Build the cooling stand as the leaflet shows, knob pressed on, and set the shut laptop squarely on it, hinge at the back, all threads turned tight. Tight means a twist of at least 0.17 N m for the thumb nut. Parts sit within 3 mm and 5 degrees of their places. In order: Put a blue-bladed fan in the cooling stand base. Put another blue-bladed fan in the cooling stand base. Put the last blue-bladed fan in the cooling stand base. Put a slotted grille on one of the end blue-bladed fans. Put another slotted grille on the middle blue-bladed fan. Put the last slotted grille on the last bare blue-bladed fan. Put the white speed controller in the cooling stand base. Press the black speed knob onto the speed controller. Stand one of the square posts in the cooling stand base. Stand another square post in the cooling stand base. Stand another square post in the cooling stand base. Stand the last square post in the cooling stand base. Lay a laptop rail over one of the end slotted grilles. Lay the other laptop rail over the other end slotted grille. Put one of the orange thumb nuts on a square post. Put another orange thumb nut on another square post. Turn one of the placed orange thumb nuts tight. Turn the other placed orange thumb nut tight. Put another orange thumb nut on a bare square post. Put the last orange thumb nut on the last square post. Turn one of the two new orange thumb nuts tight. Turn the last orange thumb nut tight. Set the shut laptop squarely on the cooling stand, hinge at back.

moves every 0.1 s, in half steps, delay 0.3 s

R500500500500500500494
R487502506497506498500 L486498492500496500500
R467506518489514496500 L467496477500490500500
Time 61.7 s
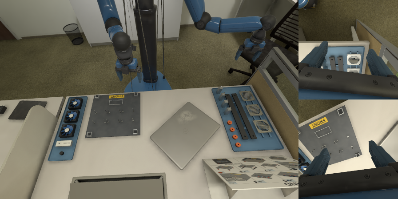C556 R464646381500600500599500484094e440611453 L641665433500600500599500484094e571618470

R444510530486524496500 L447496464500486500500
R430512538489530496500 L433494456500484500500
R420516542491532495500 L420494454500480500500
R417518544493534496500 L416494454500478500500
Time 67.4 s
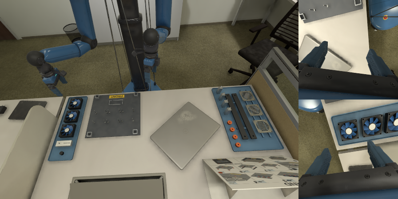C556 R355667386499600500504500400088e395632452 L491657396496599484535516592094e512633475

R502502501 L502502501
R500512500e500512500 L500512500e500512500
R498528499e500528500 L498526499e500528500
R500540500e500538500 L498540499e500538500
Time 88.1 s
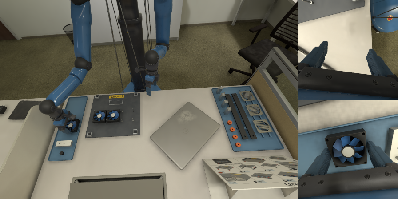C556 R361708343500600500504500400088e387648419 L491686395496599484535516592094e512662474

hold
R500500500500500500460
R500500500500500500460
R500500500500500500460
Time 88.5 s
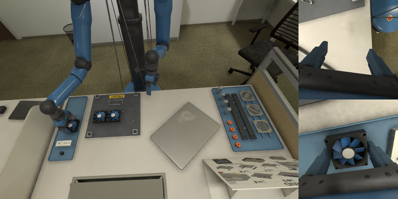C556 R361709343500600500504500400088e387648419 L491686395496599484535516592094e512662474

R500500500500500500460
R500496500500500500490
R503476502500500500490
R512454503500500500490
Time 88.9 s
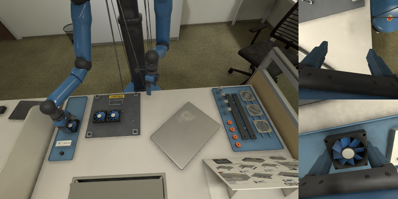C556 R361709343500600500504500400079e387648419 L491686395496599484535516592094e512662474

R537450508
R563456511
R580462514
R588466516
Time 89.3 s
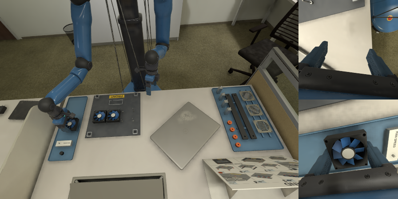C556 R364702344500600499504499400079e388648420 L491686395496599484535516592094e512662474

R592476516
R593484515
R594490517
R595494516
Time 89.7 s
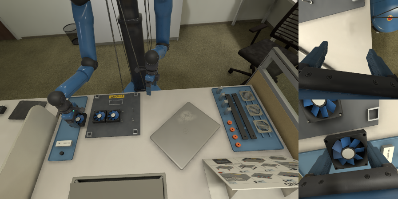C556 R382694347500600499504499400079e395652424 L491686395496599484535516592094e512662474

R595496516
R595494516
R596496518
R594496517
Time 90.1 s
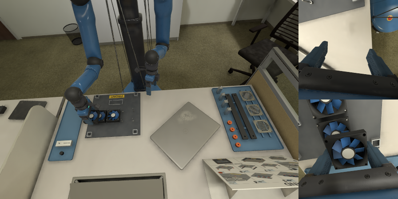C556 R403692351500600500504500400079e402654428 L491686395496599484535516592094e512662474

R594496517
R595494516
R595494516
R590494515
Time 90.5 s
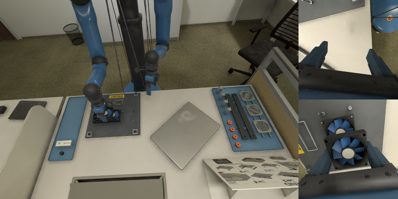C556 R424691354500600500504500400079e409655430 L491686395496599484535516592094e512662474

R580496514
R565498512
R537512508
R511524502
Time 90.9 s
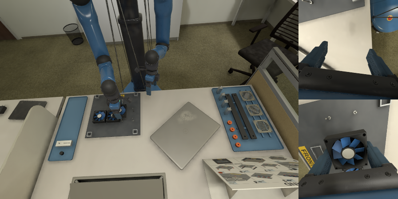C556 R444690358500600500504500400079e416654430 L491686395496599484535516592094e512662474

R500518500
hold
hold
hold
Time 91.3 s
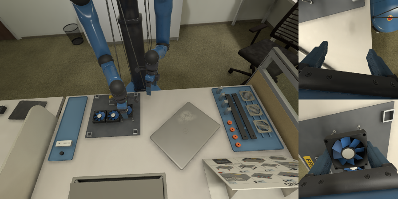C556 R451693359500600500504500400079e419654430 L491686395496599484535516592094e512662474

hold
R498510499502500501500
R497520498
R499520497
R500518500
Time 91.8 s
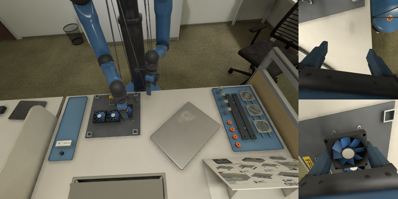C556 R451694359500600500504500400079e419654430 L491686395496599484535516592094e512662474

R500524500
R499532502
R500530500
R500522500
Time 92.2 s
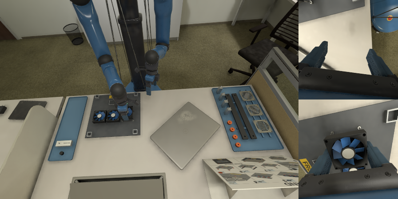C556 R451698359500600501504501400079e419654430 L491686395496599484535516592094e512662474

R500514500
R500510500
hold
hold
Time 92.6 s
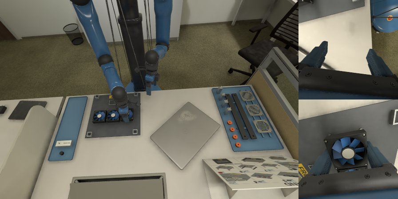C556 R451705359500600501504501400079e418654431 L491686395496599484535516592094e512662474

hold
R499504502502500501513
hold
hold
hold
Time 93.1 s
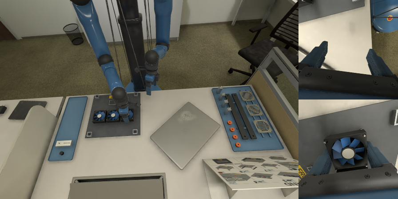C556 R451706359500600500504500400079e418654431 L491686395496599484535516592094e512662474

R500494500
R500472500
R503452499500496500500
R507446495500474500500
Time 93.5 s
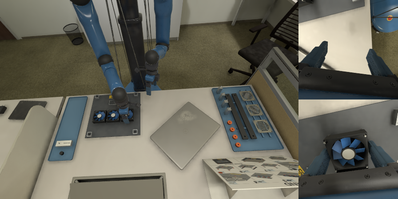C556 R451706359500600501504501400092e418654431 L491686395496599484535516592094e512662474

R515452490500452500500
R519468488500440500500
R521484487500432500500
R521490487500428500500
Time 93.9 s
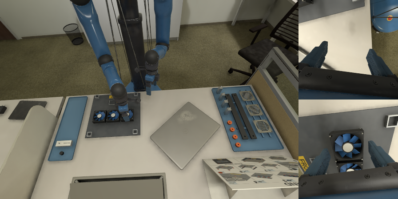C556 R452696358500600500518500402092e419653430 L491686395496599484535516592094e512662474

R521492487500428500500
R522492485500428500500
R522492485500428500500
R522492485500428500500
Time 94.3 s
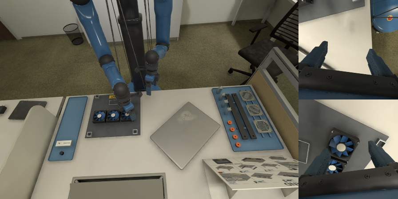C556 R457693355500600500565500424092e422651426 L491686395496599484535516592094e512662474

R523492488500428500500
R524492486500428500500
R522492485501428498500
R521490487501428498500
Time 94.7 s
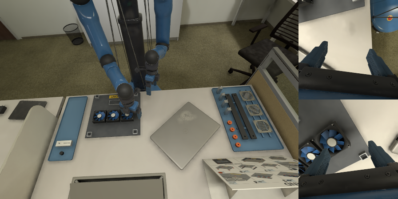C556 R462691352500600500595501470092e425648422 L491686395496599484535516592094e512662474

R521492487498428499500
R521492487498430499500
R521492487500430500500
R522492485500428500500
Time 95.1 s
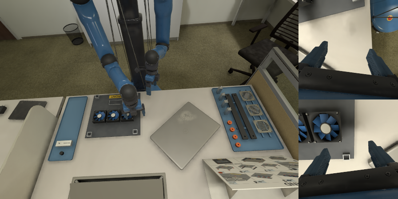C556 R467689349500600500597500526092e429645418 L491686395496599484535516592094e512662474

R522492485500428500500
R522490485500428500500
R520492489500434500500
R513496494498460499500
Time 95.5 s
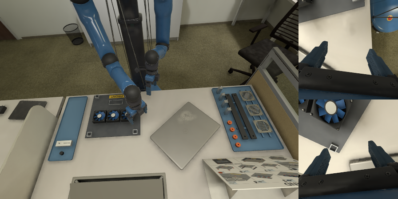C556 R472688346500600500569500573092e432641415 L491686395496599484535516592094e512662474

R504498498498486499500
hold
hold
hold
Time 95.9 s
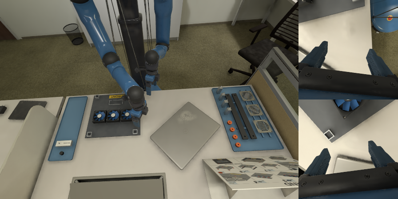C556 R476686344500600500536500593092e435638412 L491686395496599484535516592094e512662474

B501507504
B503519511
B505532517
B506542523
B507550528
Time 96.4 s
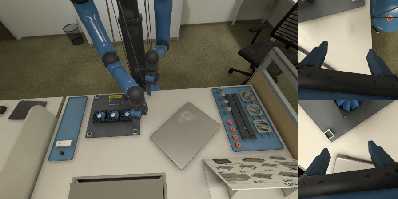C556 R476686344501600500535500594092e436638412 L492686395496599484534516593094e513662475

B507555531
B507557531
B507554530
B506548527
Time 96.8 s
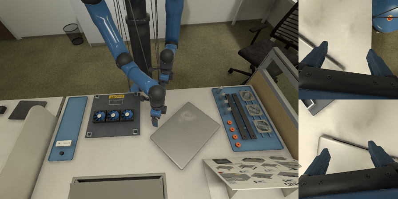C556 R505687344500600500529500596092e459638409 L516686396497599484528516595094e532662477

B505540523
B504530517
B503517510
B502507504
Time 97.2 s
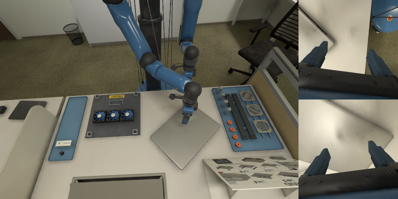C556 R542687347500600500520500598092e490638408 L549686401498599484519516597094e556662482

B503509504
B505519508
B509531512
B512542517
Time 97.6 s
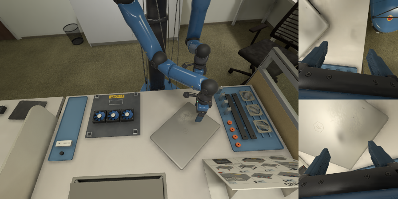C556 R556687350500600500516500599092e502638408 L561686403498599484515516597094e566662485

B514551520
B515556522
B516558524
B517560525
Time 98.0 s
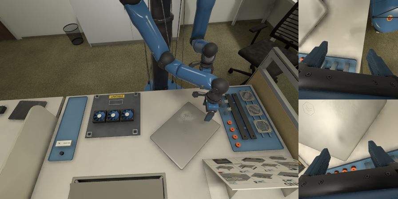C556 R573686351501600500513500599092e518638408 L576686405500599484512516598094e579662486

B517559524
B515557523
B514552522
B513544519
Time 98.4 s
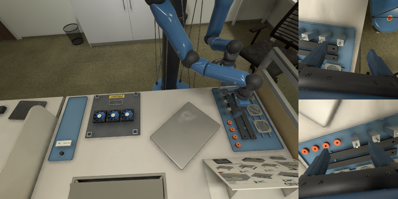C556 R610686355500600500505500600092e551638408 L609686409501599484505516599094e606662491

B510534514
B506524510
B504513505
hold
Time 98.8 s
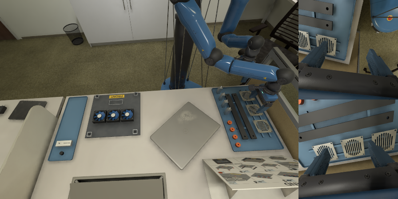C556 R644687362500600500499500600092e580638411 L640686416501599484498516599094e629662497

hold
hold
hold
hold
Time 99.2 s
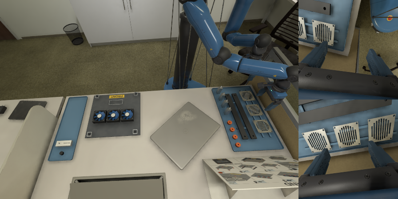C556 R653686365500600500497500600092e589638412 L648686418502599484496516599094e636662499

hold
hold
hold
hold
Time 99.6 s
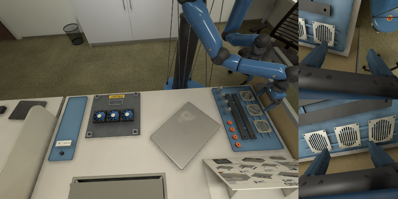C556 R652686364500600500497500600092e588638412 L647686418502599484496516599094e636662499

R497528501
R496558500500498500500
R496570500
R498566499
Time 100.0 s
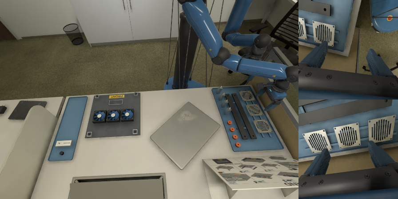C556 R652686364500600500497500600092e589638412 L647686418502599484496516599094e636662499

R498556499
R500544500
R500530500
R500516500
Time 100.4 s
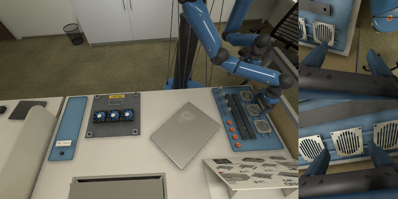C556 R652701364500600500496500600092e588639412 L647686418502599484496516599094e636662499

R500506500
R500502500
hold
hold
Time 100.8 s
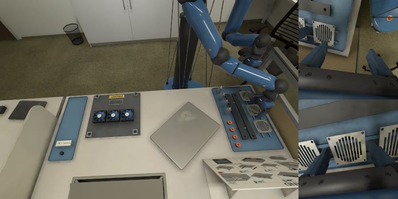C556 R652708364500600500496500600092e588638412 L647686418502599484496516599094e636662499

R500500500500500500460
R500500500500500500460
R500498500500500500460
hold
R499500502500500500460
R499500502500500500490
R500496500500500500490 L499500497
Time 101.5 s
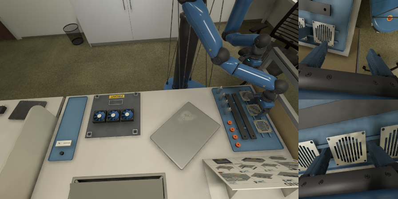C556 R652708364500600500496500600086e588638412 L647686418502599484496516599094e636662499

R494476499500498500490 L502508480504500500500
R482456494500496500500 L506516462506500501500
R459450488500490500500 L506520446509500501500
R438450480502486501500 L507524437511498502500
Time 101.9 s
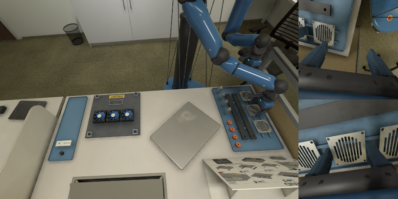C556 R652708364500600500496500600079e588638412 L647686418502599484496516599094e636662499

R425452478502484501500 L508526431511498502500
R419450476499482502500 L509528429512500500500
R417452475499480502500 L507526437511500502500
R416456474502480501500 L507520448508500502500
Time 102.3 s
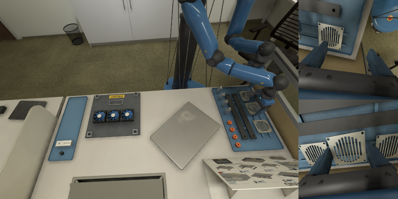C556 R643697362501600500489500599079e581643413 L648691407501600491496509599094e638662486

R411472474500480500500 L504510472504500500500
R406488471497478501500 L501502491
R404496470496478500500
R406498471494478499500 L499498502
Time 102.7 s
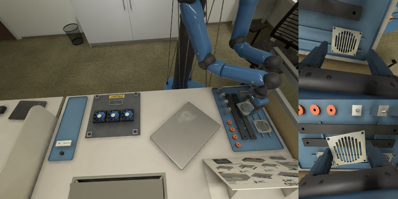C556 R625687356501600500474500597079e572648413 L650697393500600500495500600094e640659470

R406504471496478500500
R406508471497478501500
R408514472501478503500
R407518474504478505500
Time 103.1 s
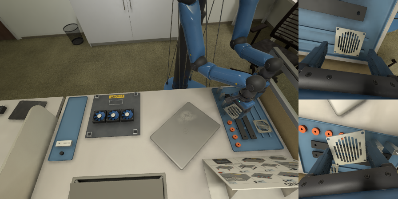C556 R604685349502600497458504591079e561652414 L650697392500600500495500600094e640658468

R407520474504480505500
R408520475504480505500
R409520473503478502500
R411520474500480500500
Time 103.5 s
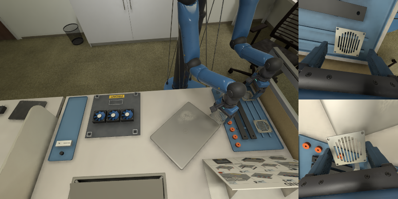C556 R583688343502600498443503582079e553654414 L650697392500600500495500600094e640658468

R421516477497482501500
R437512482499484502500
R465506489
hold
